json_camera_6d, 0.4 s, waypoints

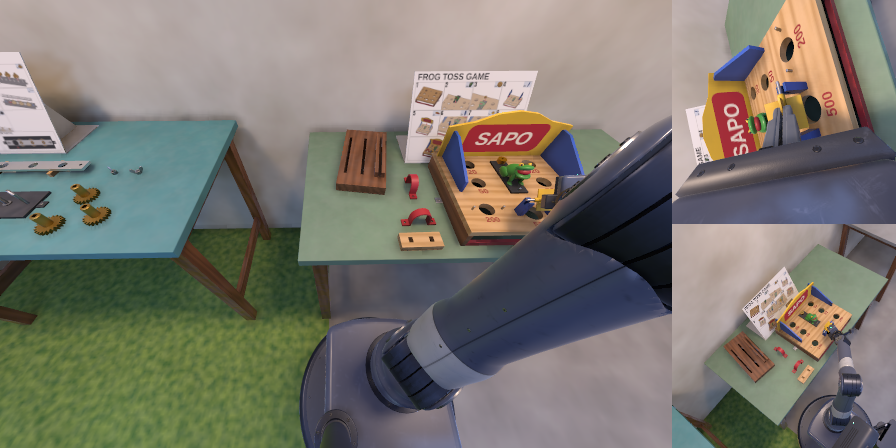R 559 -61 571, 49 -13 86, 1 99 14, 2. Base. Head 0 53. Camera 561, 0 -60 -80
{"arm": {"position": [0.559, -0.061, 0.571], "rotation": [0.869, 0.062, -0.490, 0.011, 0.990, 0.143], "gripper": 0.002}, "base": [0.000, 0.000, 0.000], "head": [0.000, 0.926]}

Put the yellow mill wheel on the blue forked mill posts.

{"arm": {"position": [0.559, -0.052, 0.583], "rotation": [0.869, 0.062, -0.490, 0.010, 0.990, 0.144], "gripper": 0.000}, "base": [0.000, 0.000, 0.000], "head": [-0.001, 0.926]}
